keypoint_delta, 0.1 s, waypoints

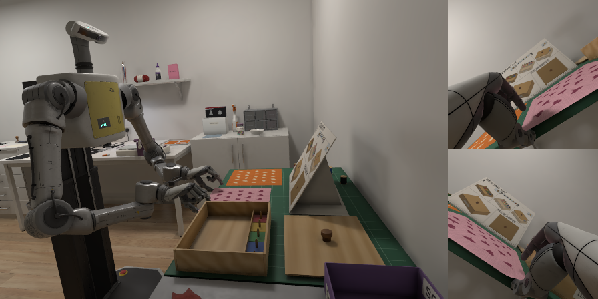R -109 414 961, 70 70 -14, 69 -71 -14, 23, tips 14 22 134, 17 76 135, 7 47 80, -11 43 72. L -67 414 1173, 69 71 -14, -69 71 13, 24, tips 14 -22 134, 16 -76 136, 7 -47 80, -11 -44 72. Base. Camera 430, -2 21 98, 100 8 0

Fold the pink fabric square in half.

R498490501505496498496505500t501504500i500495500m500500500r500500500 L499490500504495499494505501t501495500i500505500m500500500r500500500 B500500500
